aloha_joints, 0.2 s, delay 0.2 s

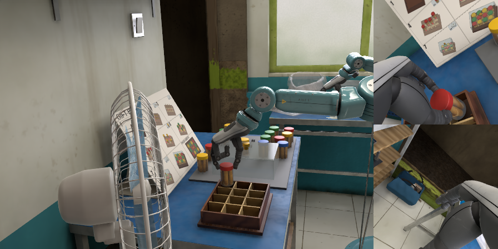R joints -26 42 16 144 32 -76 26, 316 -332 869, -6 0 -100, 100 0 -6, 96, tips 15 -12 123, 21 106 124, 4 106 125. L joints 37 58 -17 69 51 -58 12, 547 584 888, 0 0 -100, -94 -34 0, 20, tips 15 -22 124, 16 -71 125, 7 -44 63. Torso joints 308. Base. Camera 222 1514 1300, 41 -87 -28, -91 -41 -6
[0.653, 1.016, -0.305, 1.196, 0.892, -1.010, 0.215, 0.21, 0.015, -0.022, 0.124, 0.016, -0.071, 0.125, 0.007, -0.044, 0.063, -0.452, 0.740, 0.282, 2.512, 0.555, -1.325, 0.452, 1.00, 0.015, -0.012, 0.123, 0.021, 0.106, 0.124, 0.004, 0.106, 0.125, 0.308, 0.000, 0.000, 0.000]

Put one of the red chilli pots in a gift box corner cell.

[0.628, 0.972, -0.314, 1.133, 0.872, -0.930, 0.193, 0.05, 0.016, -0.033, 0.122, 0.016, -0.062, 0.123, 0.007, -0.045, 0.063, -0.453, 0.740, 0.282, 2.512, 0.556, -1.325, 0.452, 1.00, 0.015, -0.012, 0.123, 0.021, 0.106, 0.124, 0.004, 0.106, 0.125, 0.308, 0.000, 0.000, 0.000]
